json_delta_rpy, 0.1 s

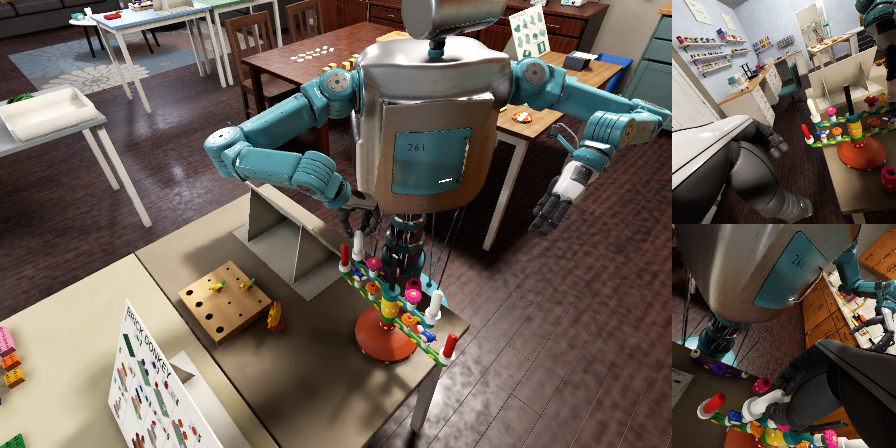R 333 -220 1038, 1 -2 -100, -33 94 -2, 20, tips 14 28 125, 21 62 126, 4 64 125. L 393 164 1085, -4 -33 -94, -85 50 -14, 67, tips 15 -6 125, 22 -87 126, 4 -88 126. Base. Camera 959 -301 1628, -74 4 -67, 8 100 -3

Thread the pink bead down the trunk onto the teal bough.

{"right": {"position": {"x": 3.0, "y": -6.3, "z": 13.9}, "rotation": {"roll": 0.8, "pitch": 0.0, "yaw": -4.1}, "grip": 0.40, "index": {"index_x": 0.0, "index_y": 1.4, "index_z": 0.0}, "middle": {"middle_x": 0.0, "middle_y": 1.5, "middle_z": 0.0}}, "left": {"position": {"x": -4.1, "y": -16.1, "z": -18.0}, "rotation": {"roll": -1.8, "pitch": 2.1, "yaw": 0.3}}}
